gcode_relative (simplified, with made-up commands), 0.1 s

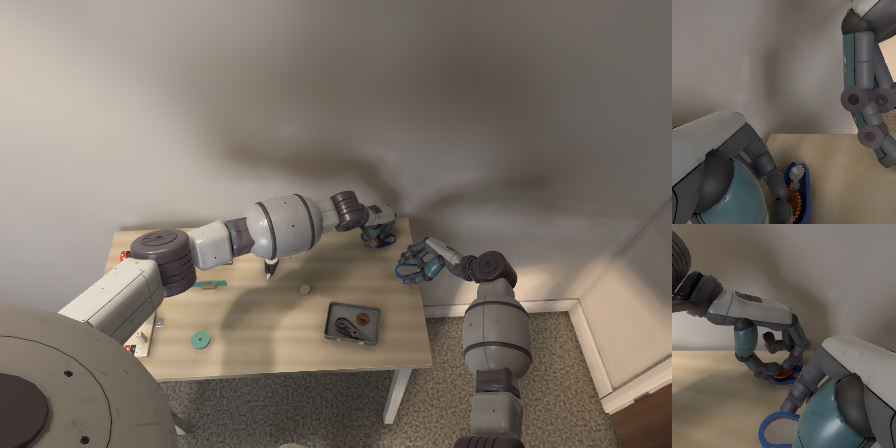R 712 -230 47, -28 66 -70, 92 39 0, 18, tips 24 29 153, 22 87 155, 8 46 85. L 815 -129 14, 0 0 -100, -87 50 0, 0, tips 25 -45 133, 28 -69 135, 9 -56 79. Base. Camera 45 -230 1171, 56 17 -82, 27 -96 -1

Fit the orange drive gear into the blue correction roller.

T1 G91 G1 X0.0 Y0.0 Z0.0 A0.0 B0.0 C0.0 S3.1
T2 G91 G1 X-0.4 Y-0.6 Z-2.6
